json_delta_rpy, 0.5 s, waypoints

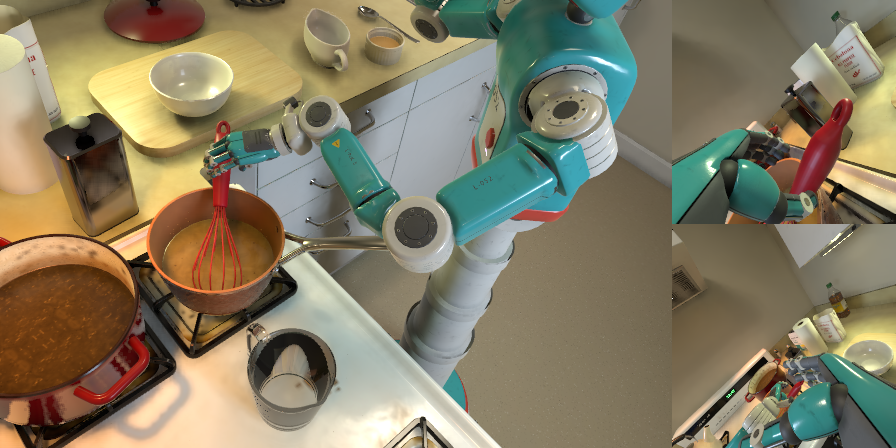R 282 -83 393, 13 99 -5, 97 -14 -18, 63, tips 10 -8 81, 14 69 82, 3 70 83, -8 70 80, -19 69 68. L 465 95 169, 45 -7 -89, -85 -34 -40, 41, tips 10 -6 82, 14 -56 83, 3 -57 83, -8 -58 80, -19 -58 72. Camera 338 685 752, -5 -65 -76, -99 -6 12

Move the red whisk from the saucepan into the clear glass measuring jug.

{"right": {"position": {"x": 0.1, "y": 0.0, "z": 0.0}, "rotation": {"roll": 0.0, "pitch": -0.1, "yaw": 0.0}}, "left": {"position": {"x": 8.0, "y": -1.7, "z": -17.7}, "grip": 0.37, "thumb": {"thumb_x": 0.0, "thumb_y": -8.7, "thumb_z": 0.0}, "index": {"index_x": 0.0, "index_y": 9.8, "index_z": 0.0}, "middle": {"middle_x": 0.0, "middle_y": 9.8, "middle_z": 0.0}, "ring": {"ring_x": 0.0, "ring_y": 9.8, "ring_z": 0.0}, "little": {"little_x": 0.0, "little_y": 10.7, "little_z": 0.0}}}
